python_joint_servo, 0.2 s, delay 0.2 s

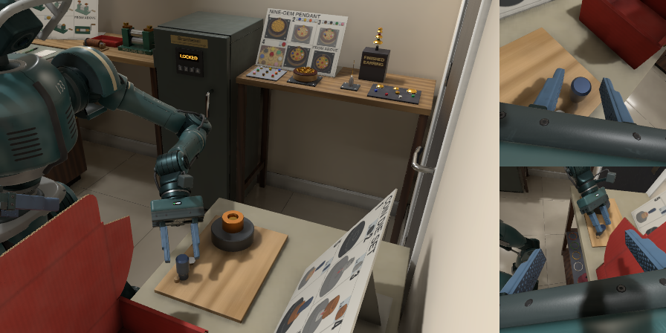R joints 7 53 32 138 -63 88 -48, 300 -215 264, 27 81 -51, 91 -4 42, 110. L joints 50 35 -67 117 -141 50 26, 465 -22 72, 49 -66 -57, -80 -60 1, 50. Torso joints 382. Camera 865 -624 700, -34 80 -50, 92 40 3
right.servo_j([0.127, 0.923, 0.557, 2.410, -1.106, 1.541, -0.841])
right.gripper.move(0.110)
left.servo_j([0.869, 0.612, -1.177, 2.043, -2.455, 0.865, 0.449])
left.gripper.move(0.050)
torso.move(0.382)

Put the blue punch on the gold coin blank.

right.servo_j([0.124, 0.920, 0.557, 2.411, -1.107, 1.542, -0.843])
left.servo_j([0.849, 0.607, -1.207, 2.009, -2.492, 0.818, 0.452])
